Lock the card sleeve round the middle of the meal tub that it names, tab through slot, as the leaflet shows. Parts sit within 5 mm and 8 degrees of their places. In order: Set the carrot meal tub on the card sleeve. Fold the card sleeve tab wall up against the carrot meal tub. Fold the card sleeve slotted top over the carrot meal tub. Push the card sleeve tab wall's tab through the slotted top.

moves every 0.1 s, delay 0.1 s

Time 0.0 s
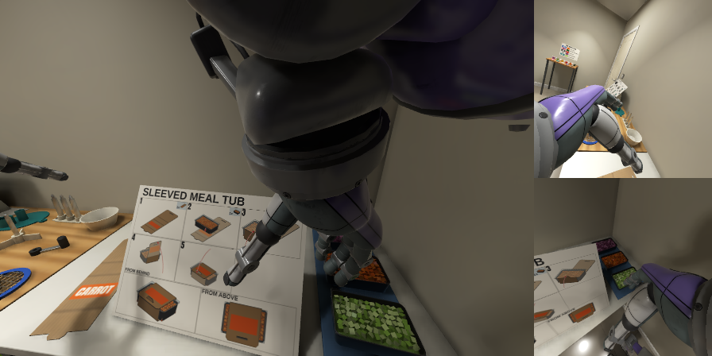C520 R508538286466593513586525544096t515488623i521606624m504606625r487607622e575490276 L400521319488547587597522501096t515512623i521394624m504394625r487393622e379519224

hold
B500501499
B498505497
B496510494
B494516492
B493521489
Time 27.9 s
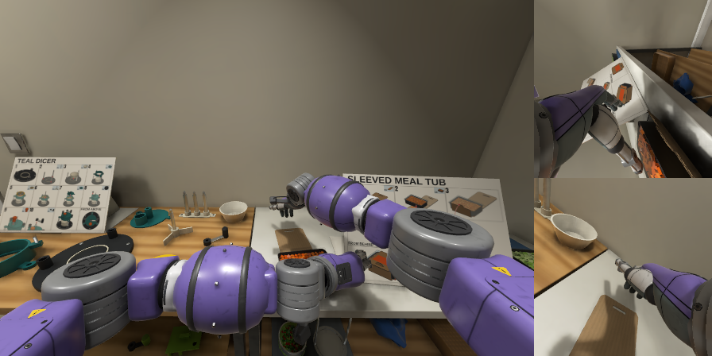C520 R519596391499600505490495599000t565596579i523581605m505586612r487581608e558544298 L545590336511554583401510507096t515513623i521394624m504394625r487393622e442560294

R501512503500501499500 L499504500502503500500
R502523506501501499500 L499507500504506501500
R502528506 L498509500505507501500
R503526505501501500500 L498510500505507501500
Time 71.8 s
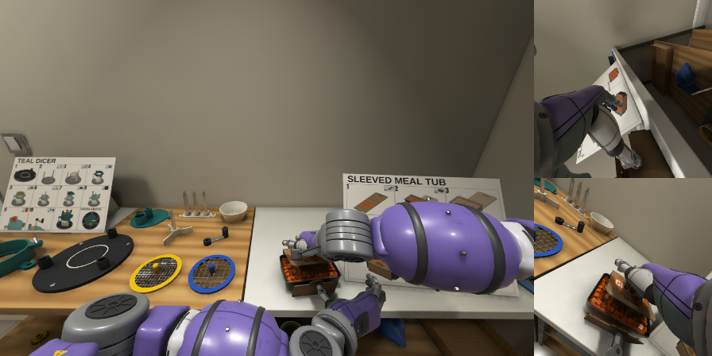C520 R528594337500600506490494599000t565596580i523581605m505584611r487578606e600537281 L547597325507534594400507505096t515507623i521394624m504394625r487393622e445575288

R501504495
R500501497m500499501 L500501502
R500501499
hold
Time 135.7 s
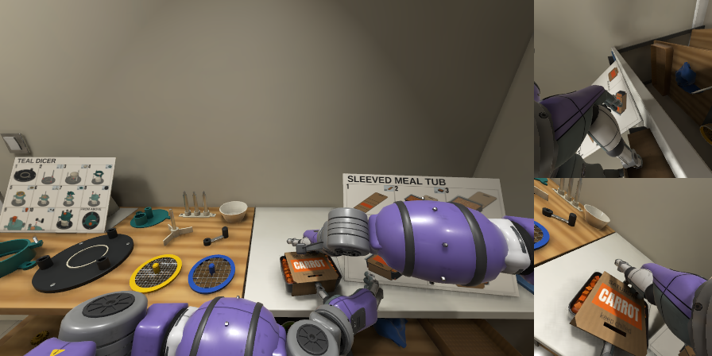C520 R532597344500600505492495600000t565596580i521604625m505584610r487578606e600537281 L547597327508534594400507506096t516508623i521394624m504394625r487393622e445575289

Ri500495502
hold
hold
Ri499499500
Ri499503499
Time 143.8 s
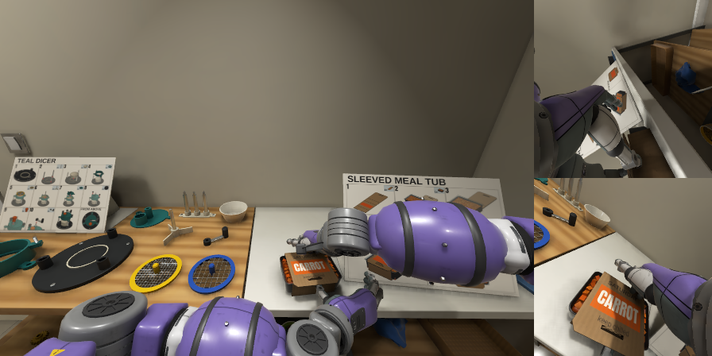C520 R532597344500600504491496600000t565596580i525630610m505584610r487578606e600537281 L547597327508534594400507506096t516507623i521394624m504394625r487393622e445575289

Ri501507494
Ri501508492 Lt499500500
Ri501507493
Ri501505495
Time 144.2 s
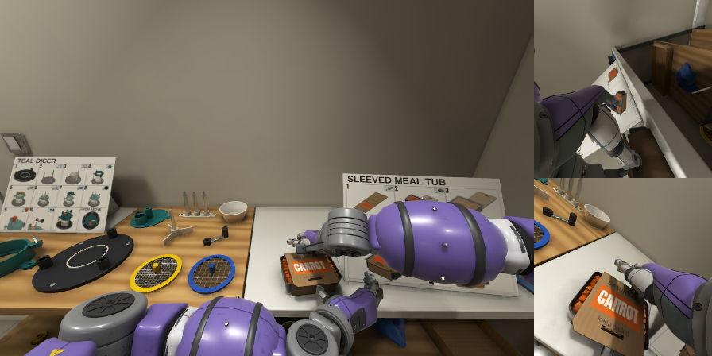C520 R532597344500600504491496600000t565596580i526639602m505584610r487578606e600537281 L547597327508534594400507506096t516507623i521394624m504394625r487393622e445575289

Ri501503496
hold
Ri500503496
Ri500503496
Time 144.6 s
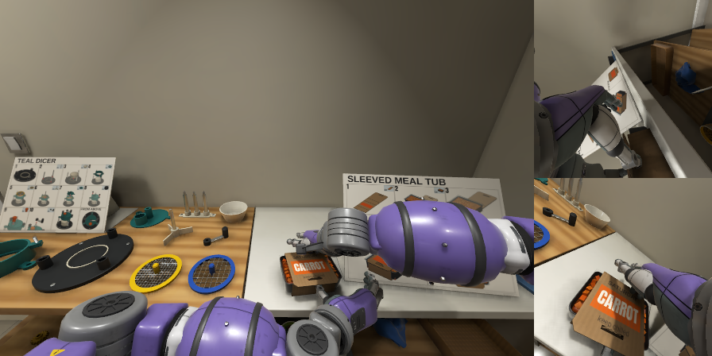C520 R532597344500600504491496600002t565596580i527642599m505584610r487578606e600537281 L547597327508534594400507506096t516507623i521394624m504394625r487393622e445575289

hold
Ri500503496
Ri500503496
hold
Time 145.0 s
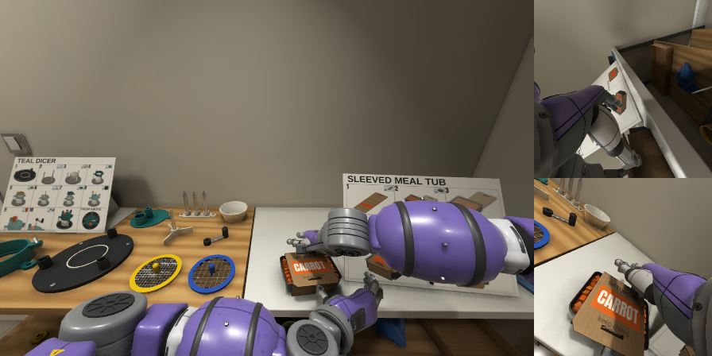C520 R532597344500600504491496600003t565596580i527644596m505584610r487578606e600537281 L547597327508534594400507506096t516507623i521394624m504394625r487393622e445575289

Ri501503496
hold
hold
Ri500500499
hold
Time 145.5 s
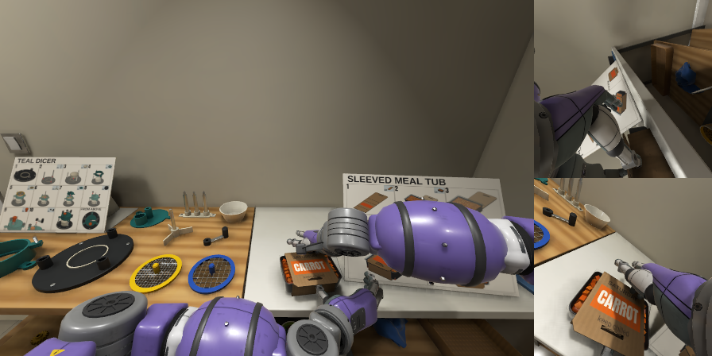C520 R532597344500600504491496600004t565596580i527647593m505584610r487578606e600537281 L547597327508534594400507506096t516507623i521394624m504394625r487393622e445575289

hold
Ri500503497
Ri500503496
Ri500502497
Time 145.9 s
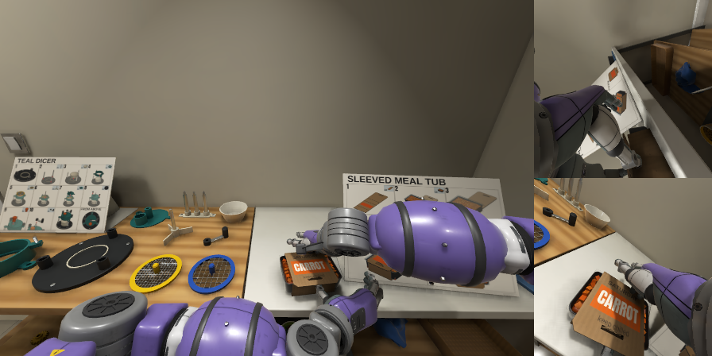C520 R532597344500600504491496600003t565596580i527645596m505584610r487578606e600537281 L547597327508534594400507506096t516507623i521394624m504394625r487393622e445575289

Ri500498503
hold
hold
Ri500500499
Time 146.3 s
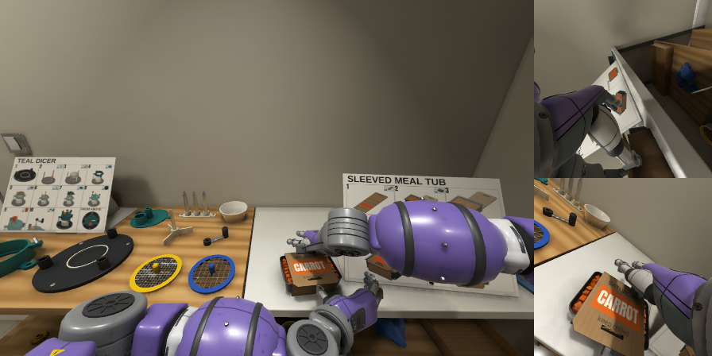C520 R532597344500600504491496600003t565596580i527645596m505584610r487578606e600537281 L547597327508534594400507506096t516507623i521394624m504394625r487393622e445575289

Ri500502498
Ri500502497
hold
Ri500499501
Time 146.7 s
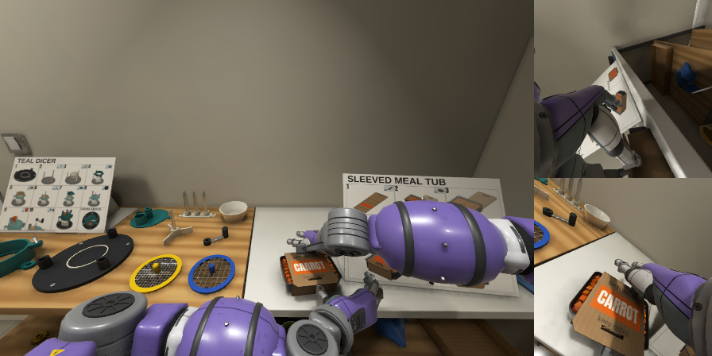C520 R532597344500600504491496600004t565596580i527646594m505584610r487578606e600537281 L547597327508534594400507506096t516507623i521394624m504394625r487393622e445575289

Ri500498503
hold
hold
Ri500501498
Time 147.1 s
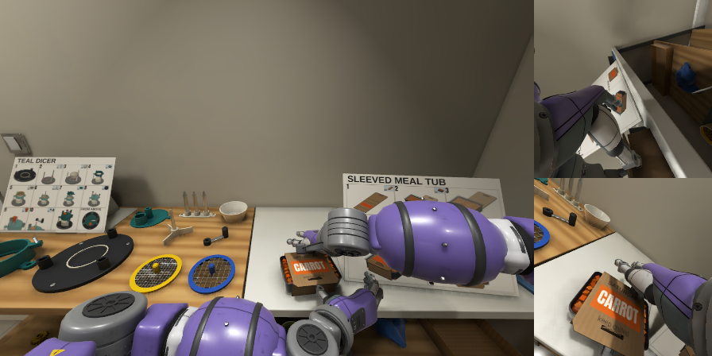C520 R532597344500600504491496600003t565596580i527644596m505584610r487578606e600537281 L547597327508534594400507506096t516507623i521394624m504394625r487393622e445575289

Ri500502497
Ri500503496
Ri500503496
Ri500503496
Ri500501498
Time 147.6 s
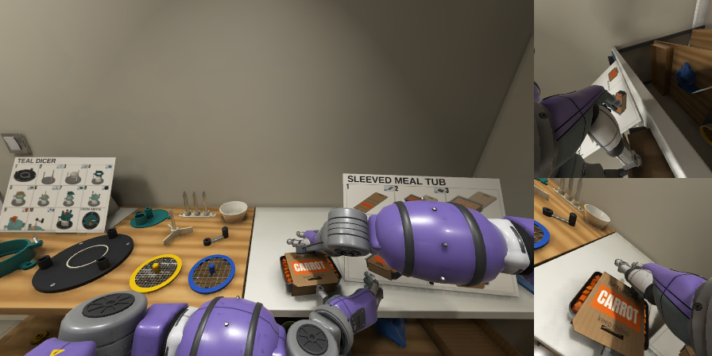C520 R532597344500600504491496600004t565596580i527646595m505584610r487578606e600537281 L547597327508534594400507506096t516507623i521394624m504394625r487393622e445575289

hold
hold
Ri500503496
Ri501503496
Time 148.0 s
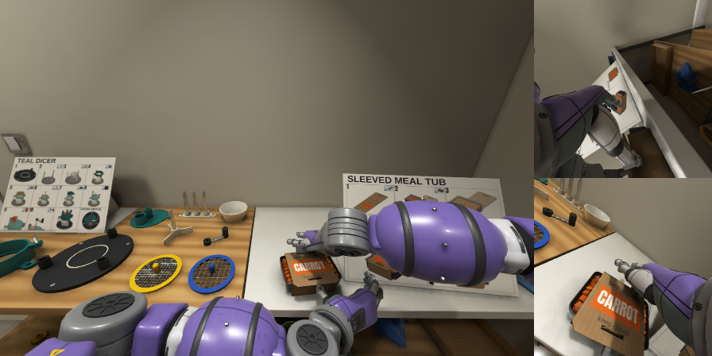C520 R532597344500600504491496600003t565596580i527645596m505584610r487578606e600537281 L547597327508534594400507506096t516507623i521394624m504394625r487393622e445575289

hold
Ri500500499
hold
Ri500501499
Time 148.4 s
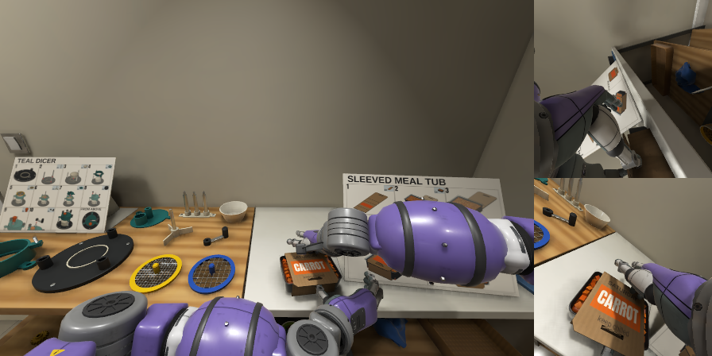C520 R532597344500600504491496600004t565596580i527645595m505584610r487578606e600537281 L547597327508534594400507506096t516507623i521394624m504394625r487393622e445575289

Ri500503496
Ri500503497
Ri500500499
Ri500498502
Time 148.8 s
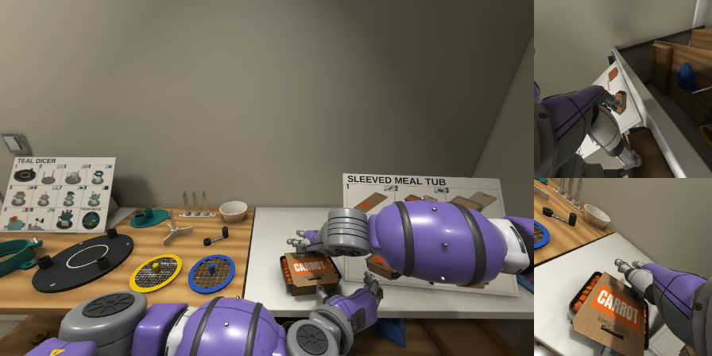C520 R532597344500600504491496600004t565596580i527647593m505584610r487578606e600537281 L547597327508534594400507506096t516507623i521394624m504394625r487393622e445575289

Ri500497504
hold
hold
hold
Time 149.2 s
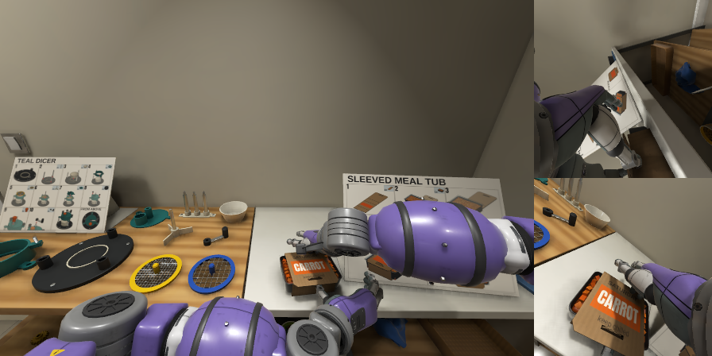C520 R532597344500600504491496600003t565596580i527644597m505584610r487578606e600537281 L547597327508534594400507506096t516507623i521394624m504394625r487393622e445575289

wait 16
R500501497501500500500 L500502501
R499500492502500500500 L500504501
R498500485 L500504500
R498500481 L500503500
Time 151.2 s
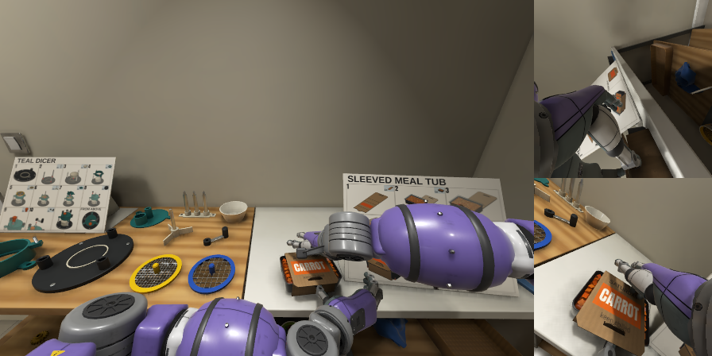C520 R531597342500600506491494599003t565596580i527644597m505584611r487578606e600537280 L547598327508534594400507506096t515507623i521394624m504394625r487393622e445575288

R497500479 L500503500
R497500478 L500503501
R497500477e504498496 L500502501t501500500
R497500478e505497496 L500502501
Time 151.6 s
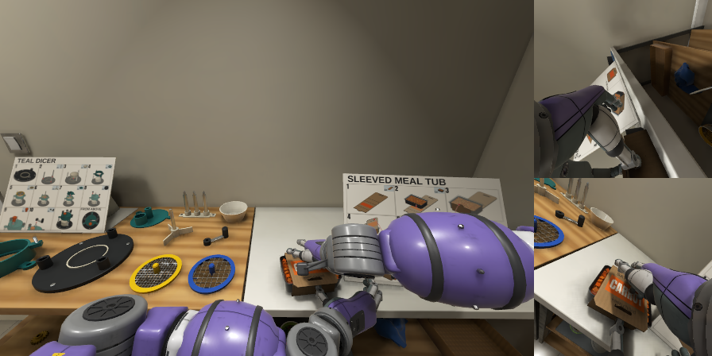C520 R530597333500600506492494599003t565596580i527644597m505584611r487578606e603537279 L547599327508534594400507506096t515507623i521394624m504394625r487393622e445576288

R498500486
R499502493
R500504499 Lt501501500
R500506500 Lt500501500
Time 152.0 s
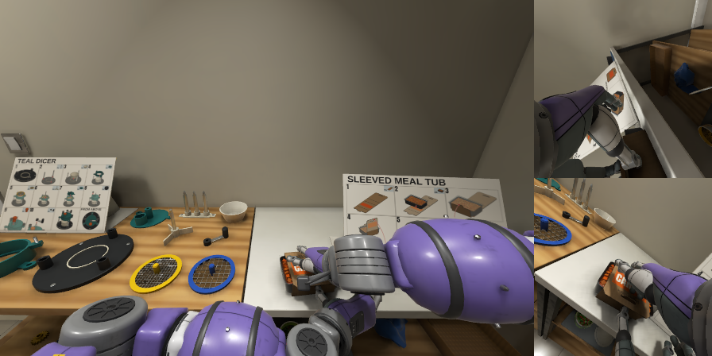C520 R530598328500600506491494599003t565596580i527644597m505584611r487578606e604537278 L547600327508535594400507506096t516507623i521394624m504394625r487393622e445576288

R500505500
Lt500499500
hold
hold
hold
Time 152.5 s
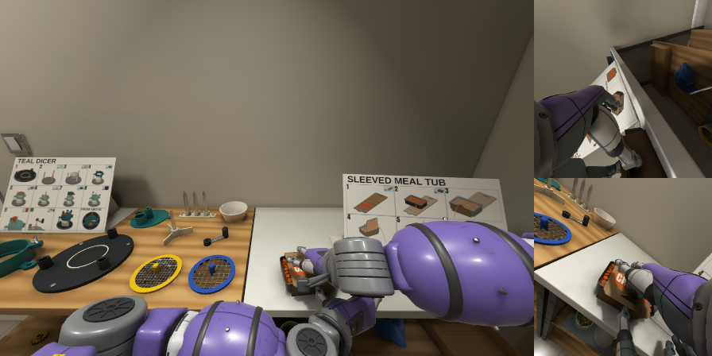C520 R530598328500600507492493599003t565596580i527644597m505584610r487578606e604538278 L547600327508534594400507506096t516507623i521394624m504394625r487393622e445576288

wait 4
Lt499500501
hold
Lt499500500
hold
hold
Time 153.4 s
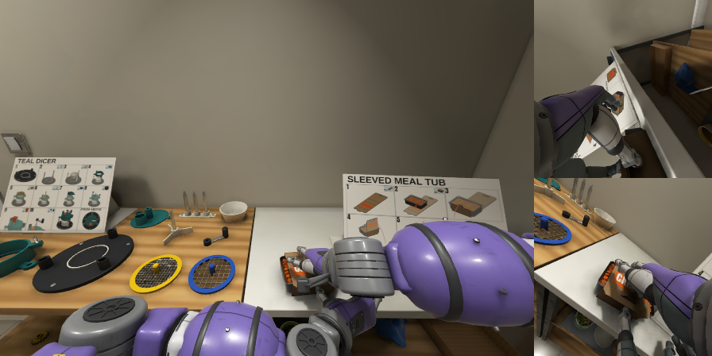C520 R530598328500600507492493599003t565596580i527644597m505584610r487578606e604538278 L547600327508534594400507506096t516507623i521394624m504394625r487393622e445576288

hold
hold
hold
hold
hold
hold
hold
hold
hold
Lt498500500
hold
hold
hold
hold
hold
hold
hold
hold
hold
hold
hold
Lt499500500
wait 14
R501490499 L501503492
R501475499 L500505483
R500460501 L497505473t500502500
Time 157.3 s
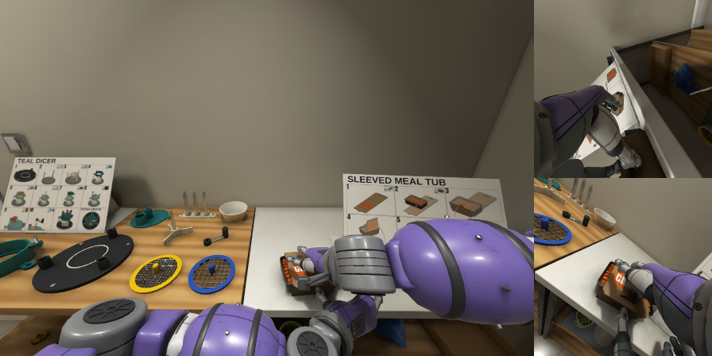C520 R530594327500600506492494599003t565596580i527644597m505584611r487578606e604535277 L547600324508534594400507506096t515507623i521394624m504394625r487393622e445578287

R499455500 L491502469t500504500e494508495
R499450500 L487500466e491507494
R500453500 L486499468t500503500e491507494
R500468501 L490499478
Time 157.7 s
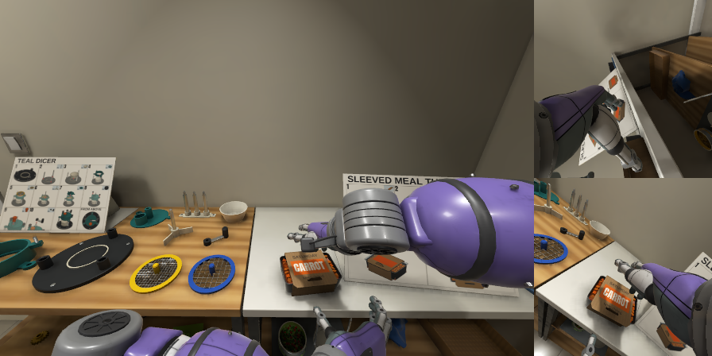C520 R530575328500600506492494599003t565596580i527644597m505584611r487578606e604526275 L543601311508534594400507506096t515511623i521394624m504394625r487393622e442581284

R500489500
hold
hold
hold
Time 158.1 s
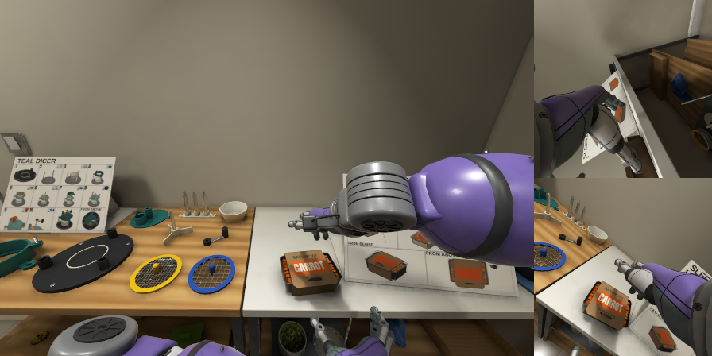C520 R530571328500600506491494599003t565596580i527644597m505584611r487578606e604525275 L541601309508534594400507506096t515512623i521394624m504394625r487393622e441582284

hold
hold
hold
hold
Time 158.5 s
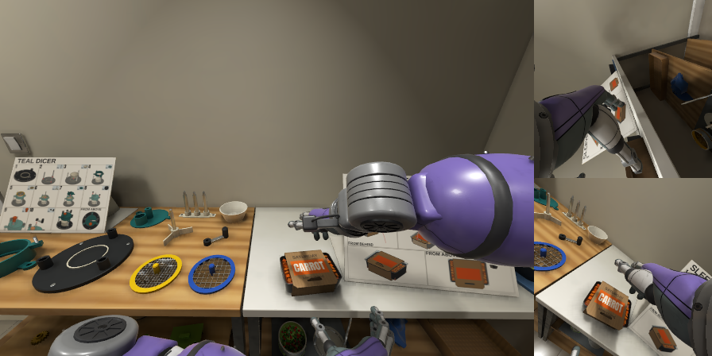C520 R530572328500600506491494599003t565596580i527644597m505584611r487578606e604525275 L542601309508534594400507506096t515512623i521394624m504394625r487393622e441582284

hold
hold
hold
hold
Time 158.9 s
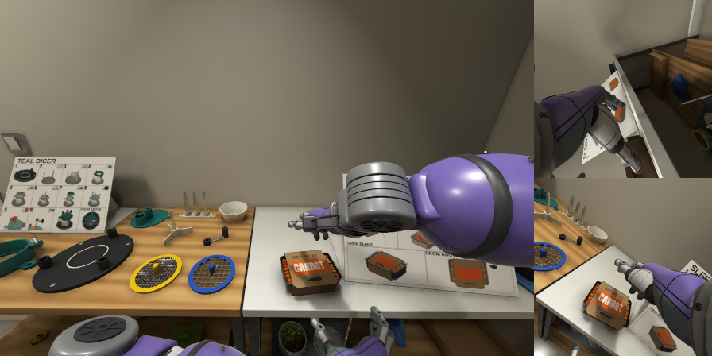C520 R530572328500600506491494599003t565596580i527644597m505584611r487578606e604525275 L542601309508534594400507506096t515512623i521394624m504394625r487393622e441582284

done
